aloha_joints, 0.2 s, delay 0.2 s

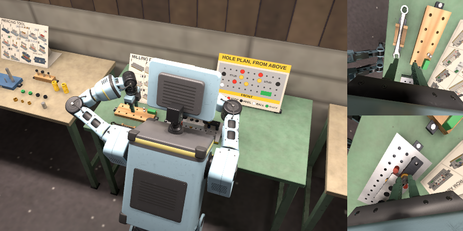R joints 126 -3 -84 77 94 -96 -59, 478 95 103, -1 1 -100, 64 77 0, 16. L joints 138 74 -83 127 -71 106 -34, 375 336 166, 0 0 -100, 100 -1 0, 36. Torso joints 350. Base. Camera -751 -342 1468, 64 25 -73, 33 -94 -4
[2.414, 1.291, -1.441, 2.216, -1.239, 1.846, -0.600, 0.33, 2.203, -0.058, -1.469, 1.349, 1.644, -1.680, -1.033, 0.15, 0.350, 0.000, 0.000, 0.000]

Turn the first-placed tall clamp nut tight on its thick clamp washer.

[2.416, 1.290, -1.439, 2.216, -1.238, 1.849, -0.600, 0.33, 2.213, -0.060, -1.479, 1.345, 1.656, -1.674, -0.204, 0.00, 0.349, 0.000, 0.000, 0.000]
